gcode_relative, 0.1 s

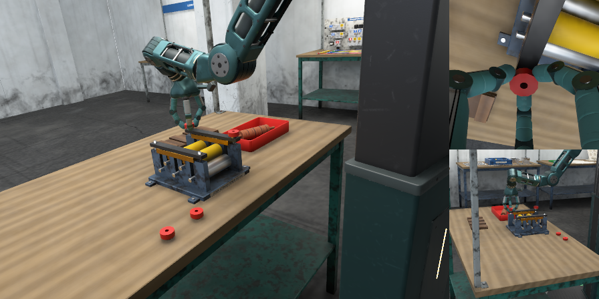R 535 45 133, 0 0 -100, -3 100 0, 24, tips 0 -20 151, 17 10 150, -19 11 151. Base. Camera -323 510 411, 77 -53 -36, -59 -80 -9

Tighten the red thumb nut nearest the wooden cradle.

G91 G1 X0.0 Y0.0 Z0.0 A0.0 B0.0 C0.0 S9.0
M100 (thumb) 0.0 -13.0 9.0
M100 (index) 15.0 9.0 13.0
M100 (middle) -17.0 10.0 15.0
